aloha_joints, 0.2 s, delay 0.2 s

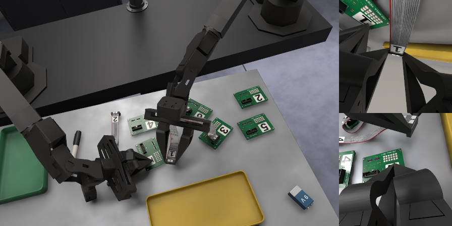R joints 25 39 82 55 61 75, 475 -113 17, -15 72 -68, 98 19 -2, 0. L joints 55 44 67 -46 25 57, 498 -56 54, 67 -43 -60, 54 84 0, 24. Camera 762 -80 630, -55 8 -83, 27 96 -9
[0.969, 0.768, 1.171, -0.806, 0.440, 1.000, 0.37, 0.440, 0.676, 1.427, 0.968, 1.057, 1.315, 0.00]

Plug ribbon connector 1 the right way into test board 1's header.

[0.922, 0.718, 1.254, -0.140, 0.226, 0.127, 0.21, 0.440, 0.676, 1.427, 0.967, 1.055, 1.314, 0.00]
